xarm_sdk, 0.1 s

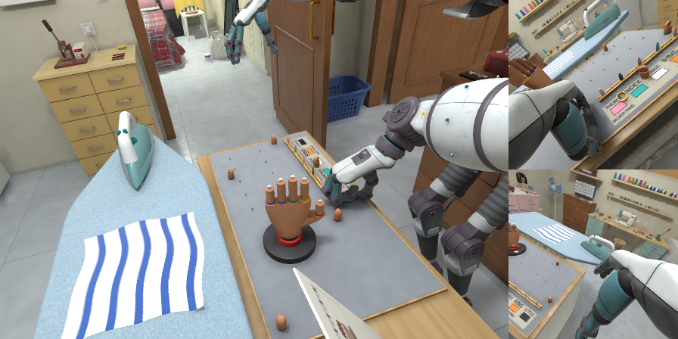R 662 -364 267, -6 25 -97, 97 24 0, 119, tips 21 -14 152, 30 130 154, 6 130 154. L 556 125 8, 0 0 -100, -99 10 0, 10, tips 24 -36 133, 26 -78 135, 9 -54 93. Camera 872 660 573, -13 -79 -60, -97 22 -10
right.set_servo_cartesian([662.0, -363.8, 267.1, -179.9, -15.0, 103.8])
right.set_gripper_position(850)
right.move_thumb(21.4, -13.5, 151.9)
right.move_index(29.9, 129.6, 153.6)
right.move_middle(5.8, 130.2, 154.5)
left.set_servo_cartesian([556.4, 125.3, 7.7, 180.0, -0.2, -95.8])
left.set_gripper_position(73)
left.move_thumb(24.3, -35.8, 133.3)
left.move_index(26.3, -78.5, 135.3)
left.move_middle(8.6, -54.3, 93.0)

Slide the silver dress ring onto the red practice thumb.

right.set_servo_cartesian([661.9, -364.0, 267.1, -179.9, -15.0, 103.8])
right.move_thumb(21.3, -13.4, 152.0)
right.move_index(30.0, 129.5, 153.6)
right.move_middle(5.7, 130.2, 154.5)
left.set_servo_cartesian([556.3, 125.3, 7.8, 180.0, -0.3, -95.7])
left.set_gripper_position(52)
left.move_thumb(24.3, -37.1, 133.2)
left.move_index(26.9, -75.1, 135.2)
left.move_middle(8.7, -54.3, 93.3)
